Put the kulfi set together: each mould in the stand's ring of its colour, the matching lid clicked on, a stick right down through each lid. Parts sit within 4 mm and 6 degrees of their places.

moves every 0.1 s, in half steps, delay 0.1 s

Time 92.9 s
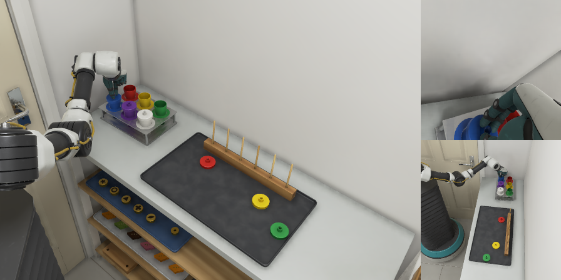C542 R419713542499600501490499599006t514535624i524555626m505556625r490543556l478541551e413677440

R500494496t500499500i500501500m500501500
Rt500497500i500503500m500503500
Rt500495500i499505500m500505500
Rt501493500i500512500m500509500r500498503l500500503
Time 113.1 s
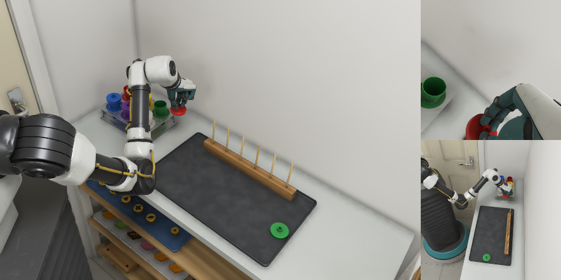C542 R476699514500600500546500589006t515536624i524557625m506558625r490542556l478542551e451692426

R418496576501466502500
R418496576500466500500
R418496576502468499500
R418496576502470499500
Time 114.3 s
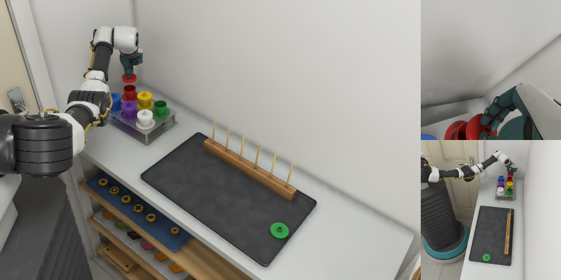C542 R432702558500600500490500599006t515536624i524557625m506558625r490543556l478542551e423662456

hold
hold
hold
hold
hold
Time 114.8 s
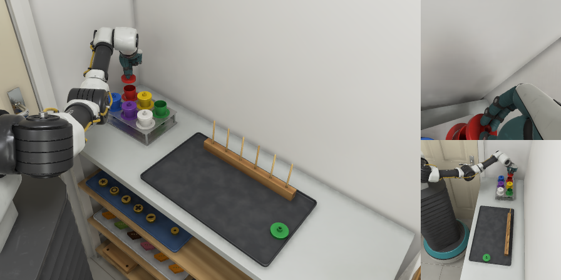C542 R431702558499600500489500599006t515536624i524557625m506558625r490543556l478542551e423662456

R500496496
hold
R498496494
hold
R498496497
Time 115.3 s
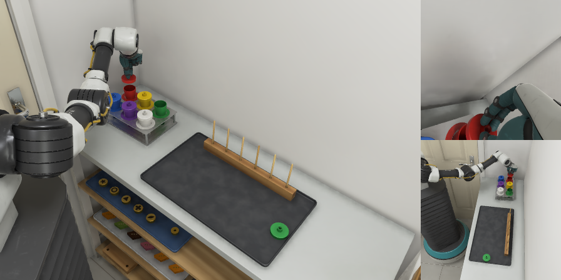C542 R432702558499600500489500599006t515536624i524557625m506558625r490543556l478542551e423663456

hold
R498508497502500496500
R497528495504500495500
R496538493504500495500
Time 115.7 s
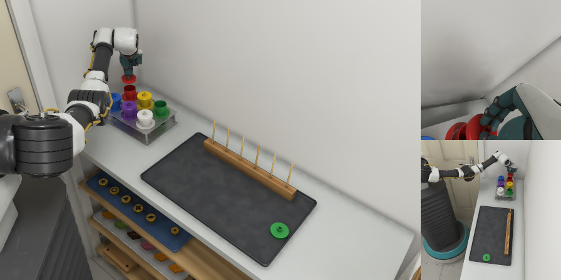C542 R432704558501600501489499599006t515536624i524557625m506558625r490543556l478542551e423665455

R498532497
R498524497
R498518497
R499516498
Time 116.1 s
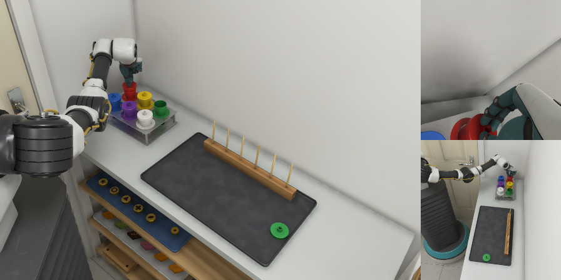C542 R431711557503600502489498599006t515536624i524557625m506558625r490543556l478542551e422667454

R499516498499500503500
R501518497498500504500
R500528496497500502500
R500530496497500502500
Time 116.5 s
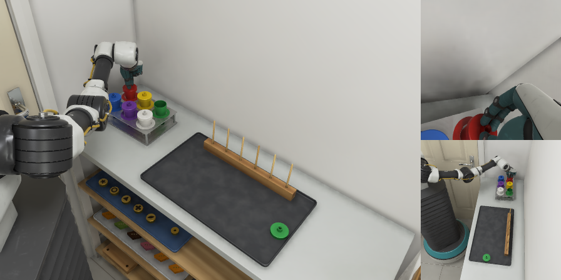C542 R432713558501600502489498599006t516536624i524557625m506558625r490543556l478542551e423665455

R498530494
hold
hold
R499514498
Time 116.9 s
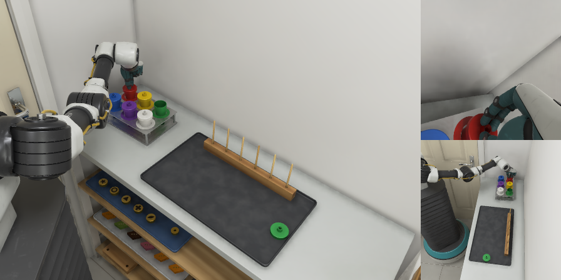C542 R431714557500600502489498599006t516536624i524557625m506558625r490543556l478542551e423664455

R497498499t500509497i499495498m500496498
R497494499497500499500t500503499i500498499m500498499
Rt500499500i500501500m500501500
R498494497t500497500i500503500m500503500
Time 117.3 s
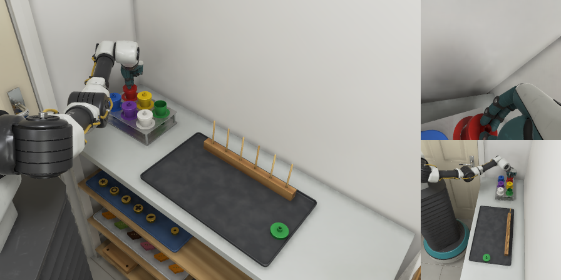C542 R432713558500600500489500599007t516535624i525557625m506558625r490543556l478542551e423664455

Rt500495500i500505500m500505500
Rt499494500i500507500m500507500r500498504l501498503
Ri499506500r500499504l500499503
Rm500503501r500498507l500499504
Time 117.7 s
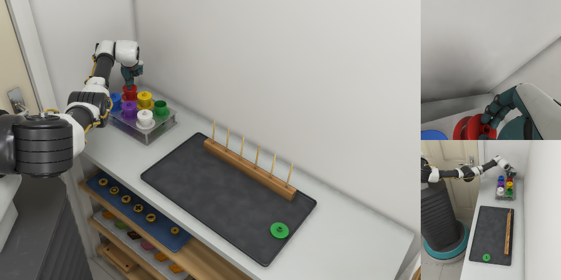C542 R432713558500600500489500599019t515530624i524563625m506564625r490542558l478541552e423664455

R496492498l500499502
R498476497t500500501r500500504l501498504
R500460496500502500500r500500502l501499504
R509442485500506500500r500500502
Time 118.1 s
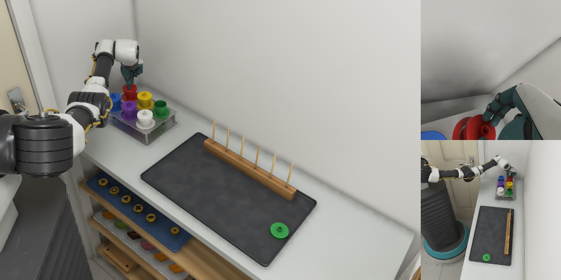C542 R432710558500600500490500599023t515528624i523566625m506566626r490541564l478539557e423664455

R521432473500510500500r500500502
R536444456500514500500r500500502l500500501
R547462447500514500500
R543480452500510500500
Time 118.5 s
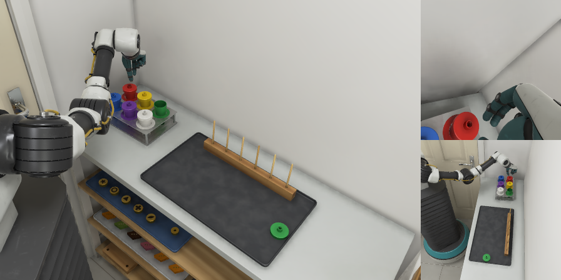C542 R438698551500600501498499600022t515529625i523566625m506566626r490541566l479539559e426673450

R530490465498506501500
R514496481
hold
R498498497499500498500
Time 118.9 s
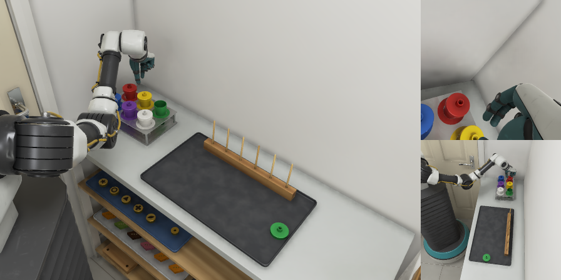C542 R444697545499600500502500600022t515529625i523566625m506566626r490540566l478539560e429676448

hold
hold
hold
B497497494
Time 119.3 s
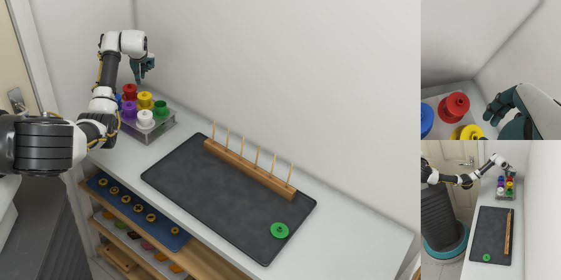C542 R444697545500600500502500600022t515529625i523566625m506566626r490541566l478539560e429676448

R497496499 B492493484
B487487473
B482482463
B476478453
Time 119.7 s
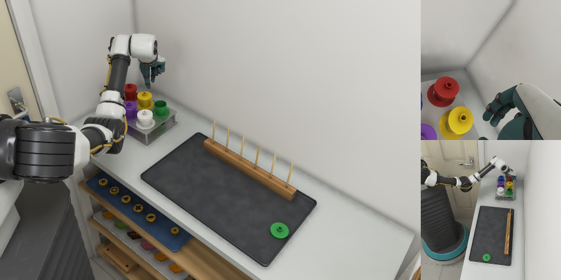C542 R460697535500600500510500600022t515529625i523566625m506566626r490541566l478539560e439676438

B472475445
B469472439
B466470434
B465470432
